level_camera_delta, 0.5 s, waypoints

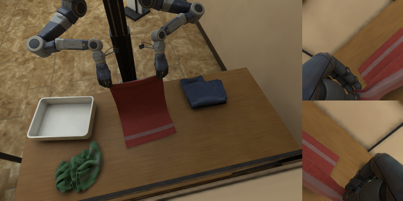R -260 793 578, 2 99 -10, 29 -10 -95, 0, tips 16 36 125, 18 52 126, 4 51 125, -13 47 121, -28 49 109. L 34 793 638, 2 99 -10, -11 10 99, 2, tips 11 -35 124, 22 -51 125, 4 -53 126, -13 -47 122, -28 -49 109. Base. Camera 1079, -1 86 50, 100 1 0

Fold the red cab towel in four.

R490538549508500502499t501526489i501485494m501494497l500500500 L490539549508500502498t507474490i498511495m501509495r500500500l500499500 B500500500
